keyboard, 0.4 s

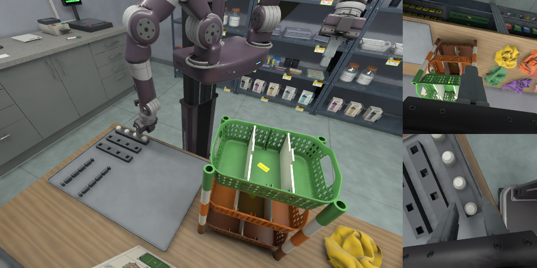R -257 604 648, -34 90 28, 64 0 77, 41. L 394 200 561, -17 93 -32, 90 0 -45, 0. Base. Camera 680, 3 68 73, 100 -5 0

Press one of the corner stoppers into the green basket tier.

R> a1 f24 s1
